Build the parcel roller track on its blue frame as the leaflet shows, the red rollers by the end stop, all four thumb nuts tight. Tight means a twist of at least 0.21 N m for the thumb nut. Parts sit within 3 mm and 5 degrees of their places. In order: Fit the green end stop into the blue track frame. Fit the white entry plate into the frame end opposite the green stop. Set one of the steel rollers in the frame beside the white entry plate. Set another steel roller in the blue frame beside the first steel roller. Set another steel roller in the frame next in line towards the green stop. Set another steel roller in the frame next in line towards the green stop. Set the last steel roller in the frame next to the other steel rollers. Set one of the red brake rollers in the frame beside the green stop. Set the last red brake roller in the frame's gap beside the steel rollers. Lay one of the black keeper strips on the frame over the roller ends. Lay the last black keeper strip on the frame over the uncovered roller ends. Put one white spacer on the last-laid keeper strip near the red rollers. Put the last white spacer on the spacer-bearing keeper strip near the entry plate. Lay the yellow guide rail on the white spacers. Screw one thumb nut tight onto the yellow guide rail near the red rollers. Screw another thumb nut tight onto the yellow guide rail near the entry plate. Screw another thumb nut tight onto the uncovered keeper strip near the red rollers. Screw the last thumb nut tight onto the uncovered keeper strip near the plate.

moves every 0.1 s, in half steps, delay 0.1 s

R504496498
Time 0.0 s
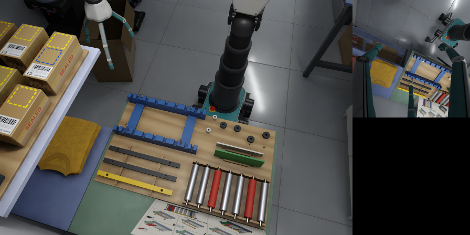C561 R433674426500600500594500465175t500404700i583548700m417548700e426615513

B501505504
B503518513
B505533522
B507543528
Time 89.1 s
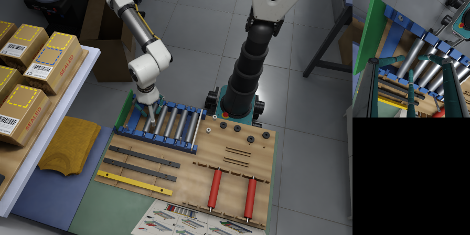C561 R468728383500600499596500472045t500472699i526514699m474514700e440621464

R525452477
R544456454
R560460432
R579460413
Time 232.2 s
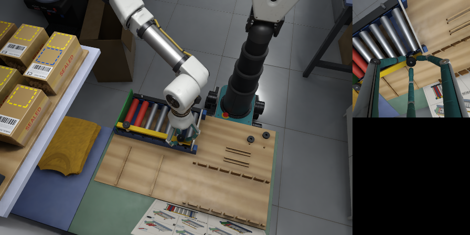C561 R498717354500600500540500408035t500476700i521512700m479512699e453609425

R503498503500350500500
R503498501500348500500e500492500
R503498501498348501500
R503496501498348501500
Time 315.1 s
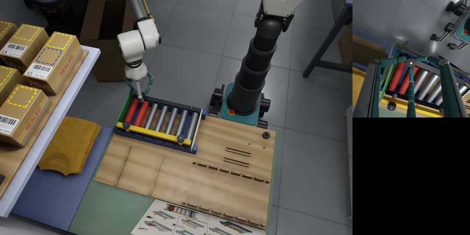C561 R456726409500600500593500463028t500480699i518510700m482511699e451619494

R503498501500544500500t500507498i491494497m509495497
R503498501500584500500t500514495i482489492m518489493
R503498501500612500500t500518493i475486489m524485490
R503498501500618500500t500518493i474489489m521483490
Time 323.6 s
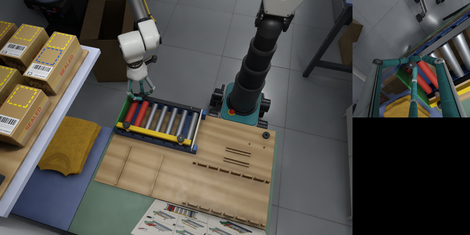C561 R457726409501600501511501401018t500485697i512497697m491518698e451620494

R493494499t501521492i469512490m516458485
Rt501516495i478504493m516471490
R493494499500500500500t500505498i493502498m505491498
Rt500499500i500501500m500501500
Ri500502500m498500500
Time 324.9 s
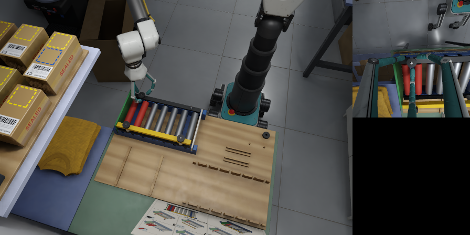C561 R456726409500600500573501432042t500472699i526511699m479516699e451620494

R503498501500452500500
Rm499499500
hold
hold
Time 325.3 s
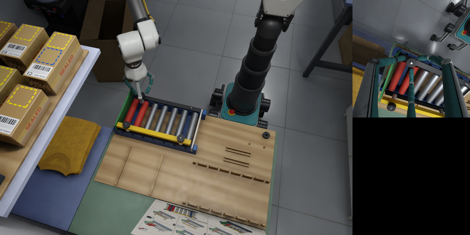C561 R456726409500600500593500464040t500474699i523514699m477514699e451620494

hold
Rt500505500i496497500m504497500
R503496503500502500500t500510500i491495500m509495500
Rt500504499i496497499m505497499
R503496501500510500500t500512496i485491495m516491495
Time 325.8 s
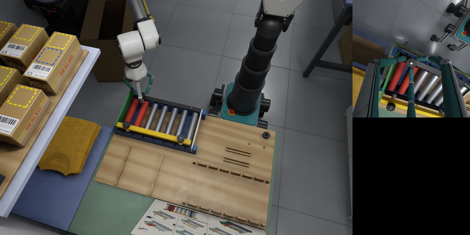C561 R456726409500600500593500464031t500479699i519511699m481511699e451620494

R503498501500544500500t500521492i475485489m527484488
R503498501500584500500t500526490i468482485m534481484
R503496503500612500500t500517494i476488491m523486490
R505496502500618500500t500519494i472489490m522483490
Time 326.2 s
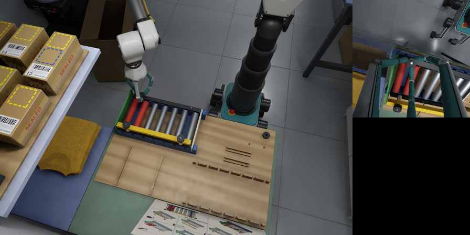C561 R456726408500600500584500446022t500483698i517507698m487511698e451620494

R504496500500588500500t500521493i468492488m523477488
Rt500515495i474500492m515477491
Rt500518494i470502490m516471489
Rt500521493i466502488m517468487
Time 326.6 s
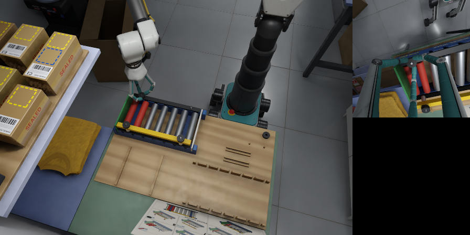C561 R456726409500600501544501410021t500484697i517500697m490516698e451620494

Rt500523491i463501486m520465484
Ri462503486m520463484
R502496499498520501500i462504486m519462484
R502496499500550500500i462505486m518461484
R502496499500562500500t501523492i462507487m517460484
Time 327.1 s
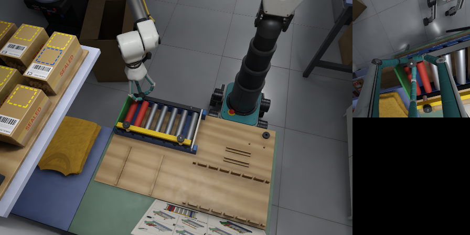C561 R456726409500600501541500409021t500484697i517500697m490515698e451620494

R502496499500548500500t501523492i462509487m517458484
Rt501523492i465511489
hold
hold
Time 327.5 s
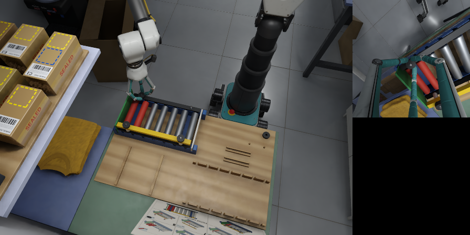C561 R457726409501600501516500401019t500485697i512497696m490517698e451620494

hold
Rt501517494i477506492m517469488
R493494499501500502500t500506498i493502498m506491497
Rt500499500i501500500m499500500
R495494498499492503500t500499500i501501500m498500500
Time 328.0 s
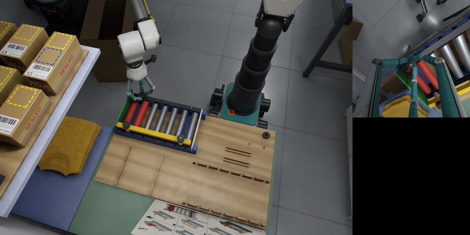C561 R457726409501600501515501401021t500484697i513496696m491519698e451620494

R497494499499460503500t500499500i500502500m497500501
R497496499498424501500t500499500i499503500m497500501
R500496500500396500500t500495500i503508500m493501500
R500496500500384500500t500492501i507512501m492498500
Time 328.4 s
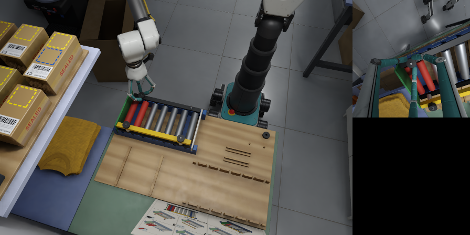C561 R456726409500600500539500408027t500481698i518497697m488519699e451620494

R503496501501380502500t500492502i508513502m492496501
R503498501500386500500t500497501i505513502m495495501
R503498503500418500500i501506502m497497501
R503498501500456500500t500501500i498502500m498498500
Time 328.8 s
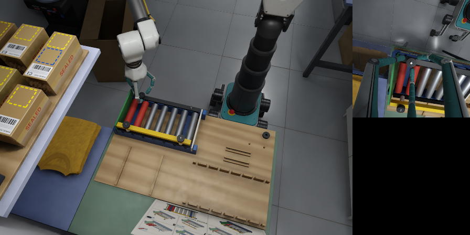C561 R456726409500600500588500452041t500473699i525513699m479515699e451620494

Ri498499500
hold
hold
hold
Rt500505500i496497500m505497500
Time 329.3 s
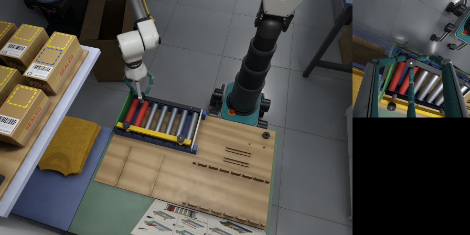C561 R456726409500600500593500463040t500474699i523513699m477513699e451620494

Rt500510500i491495500m509495500
R503496503500502500500t500506499i492495498m508495498
R503496501500510500500t500501500i499500500m500499500
R503498501500544500500t500505499i494497498m507496498
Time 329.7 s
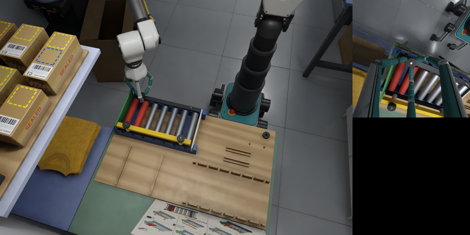C561 R456726409500600500593500462026t500480699i517509699m483510699e451620494

R503498501500584500500t500516495i482490494m520489493
R503498503500614500500t500526490i469482486m531482486
R503496503500618500500t500524491i469485487m528481487
R503496501500586500500t500517494i475492490m521481490
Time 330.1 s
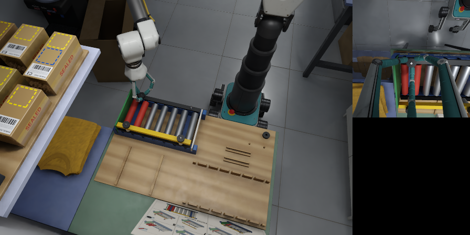C561 R456726409500600500566500425022t500484698i517504698m487513699e451620494

R503496501500548500500t500516495i473497491m518477490
R504496500t500519494i468499489m518472489
Rt500522492i464499487m520469486
Rt500525491i460498485m522466484
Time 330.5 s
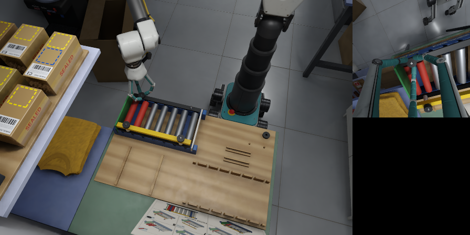C561 R456726409500600500541500409022t500484698i517501698m490515698e451620494

Ri460500485m522464484
R502496499500512500500i460501485m521463484
R499496498500530500500i460502485m521462483
R499498498500538500500t501524491i460504485m520461483
Rt501524491i459506485m519459483
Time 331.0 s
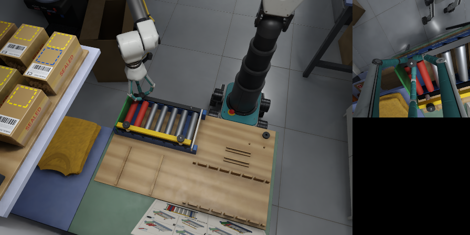C561 R456726409500600501534500406021t500484698i517500698m490515698e451621494

Rt501525491i459508485m518458483
hold
Rt501524491
Rt501524491
Rt501519494i468502490m517470488
Rt500506498i490500498m506491497
R499496498499506503500t500499500i501500500m500501500
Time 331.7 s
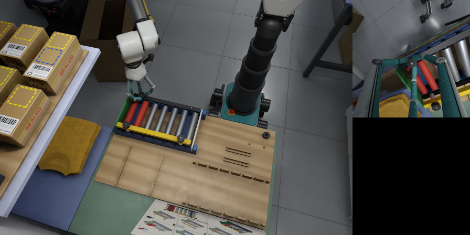C561 R456726409500600501526501404022t500483698i518499698m492516698e451621494

Rt500499500i501501500m498500500
R502494499t500499500i500503500m496500501
R503482501500502500500t500498500i500504500m496501500
R504470500t500494500i503508500m492502500
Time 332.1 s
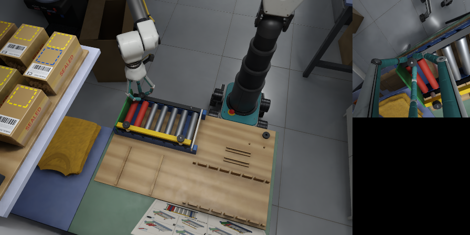C561 R455726409500600500524501403028t500481698i522498698m490517698e451621494

R512464497500496500500t500492501i504510501m491499501
R524468496500490500500t500494501i502511501m491497501
R551478488500476500500t500498501i500507501m494496501
R580488478500460500500i498504500
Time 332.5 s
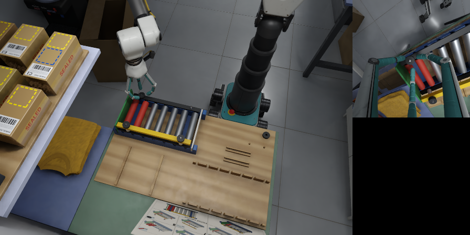C561 R458721408500600500527500404040t500473699i524510699m480516699e451619495

R610494468500444500500m498498500
R630496459500434500500i499501500
R642496456500428500500
R647498457500424500500e512568424
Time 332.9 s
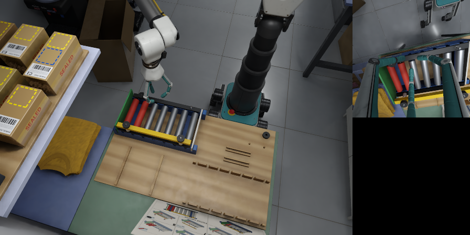C561 R475720402500600500556500417040t500474699i523513699m478513699e451625489

R648498456500424500500e515566416
R648496454500424500500e523570408
R646496455500424500500e529570403
R647498457500424500500
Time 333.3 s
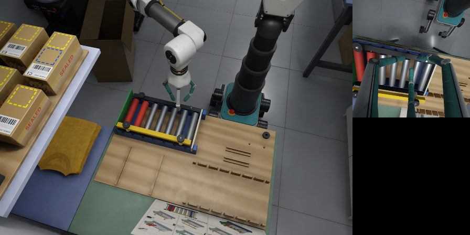C561 R500720395500600500586500449040t500474699i523513699m478513699e454638475

R647502457500424500500
R648504456500424500500
R648512456500424500500
R648518456500424500500
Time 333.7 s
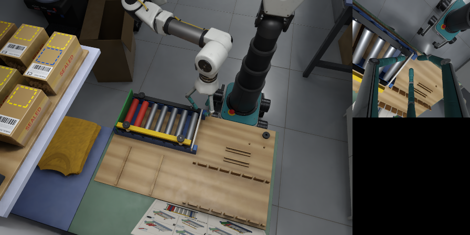C561 R524721387500600500600500491040t500474699i523513699m478513699e461650457

R648522456500424500500
R647522457500424500500
R647524457497424499500
R647524457497424499500
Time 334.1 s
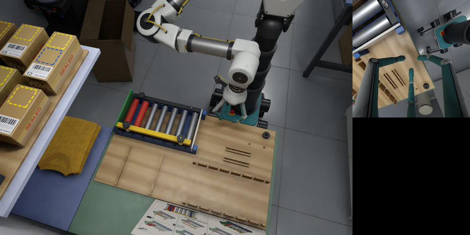C561 R548725380499600501594500535040t500474699i523513699m478513699e475659437

R647526457497424499500
R644524456500426500500
R633524460500432500500
R617524464500442500500
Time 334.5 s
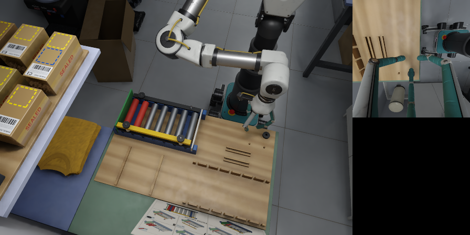C561 R572730372499600500570500571040t500474699i523513699m478513699e492662420

R587524475497456499500
R559524484497470499500
R530516494
hold
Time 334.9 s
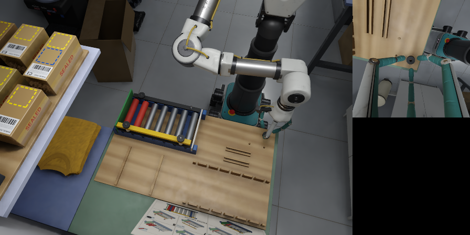C561 R586734368499600500550500587040t500474699i523513699m478513699e505662411

R504502500499498498500
hold
R503498501
hold
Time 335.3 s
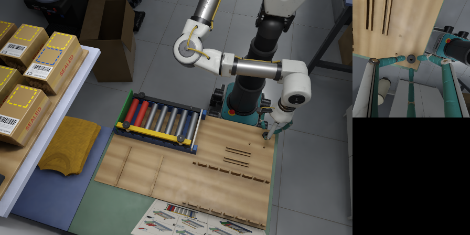C561 R587735367500600500549500587040t500474699i523513699m478513699e506663410

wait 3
R503500501
hold
hold
R499514503e498514501
R497528503501500502500
R497536503
R500530500
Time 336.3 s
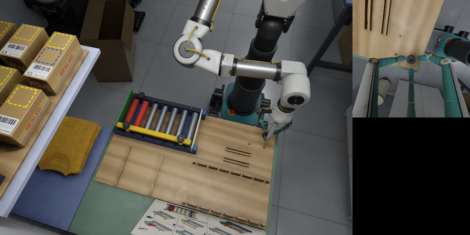C561 R587737368500600500549500587040t500474699i523513699m478513699e506664411

R503518501
hold
hold
hold
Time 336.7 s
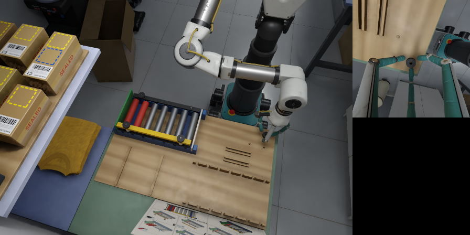C561 R587741368500600500549500587040t500474699i523513699m478513699e507666411

Rt500502500i498499500m502499500
Rt500505500i496498500m503498500
Rm503498500
Rt500505500i496498500m503498500
Rt500505500i496498500m503498500
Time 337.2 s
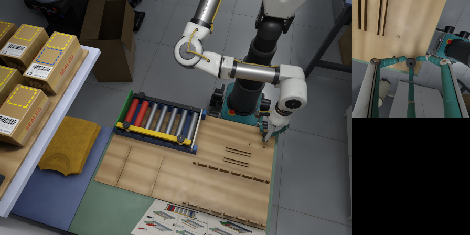C561 R587741368500600500549500587032t500478699i520511699m480512699e507666411

Ri496498500m503498500
Rt500501500i500499500m501500500
Rt500506498i493495498m508495498
Rt500512495i485491494m516491494
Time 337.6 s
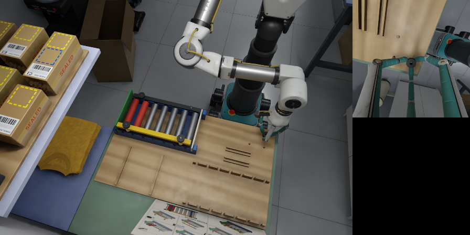C561 R587741368500600500549500587026t500481700i517510699m482510699e507666411

Rt500516494i480489492m520488492
hold
R503486501t500513496
R501474502m520487492
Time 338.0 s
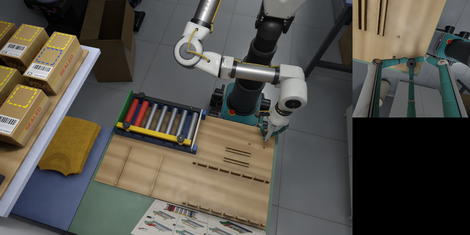C561 R587741368500600500549500587023t500484698i515509699m483510699e507666411

R494466502500498500500
R482464509500494500500
R460468519500486500500
R436472529500478500500
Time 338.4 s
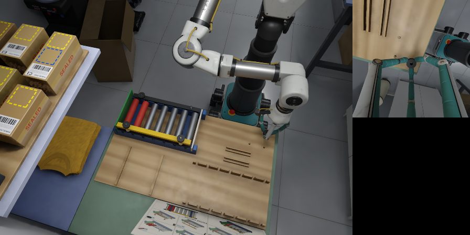C561 R586737368500600500548500588023t500484698i515509698m483510699e505664411

R408476540500468500500
R388476548502462499500i481491493
R376476556503458501500
R372476557503456501500
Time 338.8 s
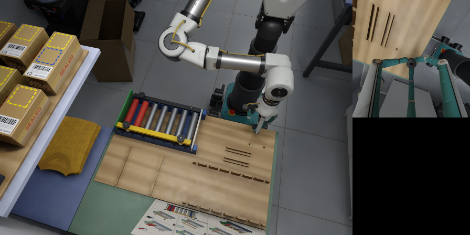C561 R572732373500600499533501594022t500484698i515509698m483510699e491659417

R372476557501456502500
R372476557500456500500
R372478557500456500500
R370478558500456500500
